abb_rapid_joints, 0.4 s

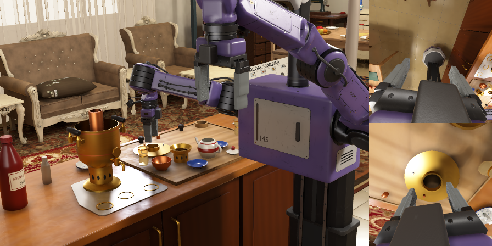R joints 112 43 -87 96 99 -85 126, 38 -707 1002, -1 1 -100, 84 54 0, 72. L joints 140 -3 20 24 57 -158 80, 560 169 1409, 0 0 -100, 0 -100 0, 94. Torso joints 825. Base. Camera 1333 890 1684, -65 -70 -29, -73 69 -3
T_ROB_R: MoveAbsJ [111.8,43.0,-87.3,95.6,99.1,-84.6,126.1], vmax, fine, tool0;
T_ROB_R: g_MoveTo 71.6;
T_ROB_L: MoveAbsJ [139.7,-2.9,19.7,23.8,56.8,-157.8,80.2], vmax, fine, tool0;
T_ROB_L: g_MoveTo 94.0;
Set_torso [825.3];
Set_base [0.0,0.0,0.0];

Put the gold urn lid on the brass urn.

T_ROB_R: MoveAbsJ [111.5,43.1,-86.8,95.6,99.2,-84.0,125.8], vmax, fine, tool0;
Set_base [0.1,0.0,0.0];
